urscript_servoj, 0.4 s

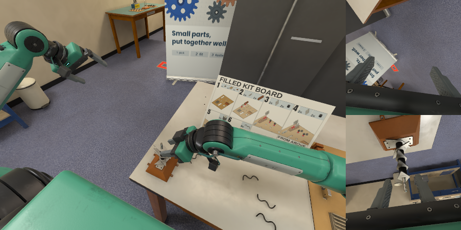R joints 71 15 -84 118 -117 55 -165, 397 179 928, 2 71 -71, -100 3 0, 46. L joints -15 73 47 118 80 -85 62, 490 550 1095, 65 -6 -76, -54 67 -51, 110. Torso joints 591. Base. Camera 129 37 1386, 65 30 -70, 42 -91 0
servoj([1.2319, 0.2606, -1.4688, 2.0610, -2.0467, 0.9641, -2.8786]) # right
rq_move(148) # right
servoj([-0.2606, 1.2661, 0.8121, 2.0591, 1.3932, -1.4786, 1.0849]) # left
rq_move(0) # left
set_torso([0.591])
set_base([0.000, 0.000, 0.0000])

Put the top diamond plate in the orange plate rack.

servoj([1.2059, 0.2159, -1.4944, 2.0126, -2.0913, 0.9499, -2.8684]) # right
set_base([0.000, 0.000, 0.0003])
